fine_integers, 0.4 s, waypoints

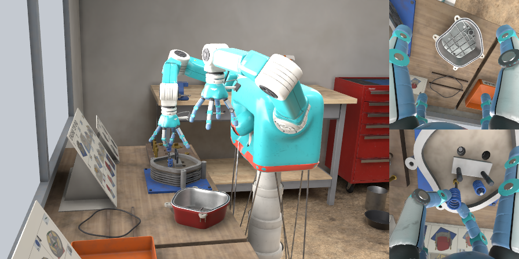R 407 -67 967, -1 -1 -100, 59 81 -2, 14, tips 0 -14 123, 85 0 118, 0 14 123, -85 0 118. L 299 241 1140, -1 1 -100, -90 43 1, 126, tips 0 73 123, 73 0 123, 0 -73 123, -73 0 123. Base. Camera 601 1528 1469, -18 -95 -26, -98 17 3
40662,-6749,96693,-9658,-29797,224,1444,0,-1428,12259,8503,0,11752,0,1357,12279,-8503,0,11752,29899,24083,113953,16775,-26537,-128,12610,0,7272,12312,7281,0,12308,0,-7280,12308,-7281,0,12308,0,0,0

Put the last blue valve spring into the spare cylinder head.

40742,-6380,96356,-9880,-29774,109,0,0,-508,11826,8498,0,11766,0,-123,11497,-8498,0,11766,29910,24031,113961,16774,-26538,-129,12610,0,7274,12311,7282,0,12307,0,-7280,12308,-7281,0,12307,0,-1,-3
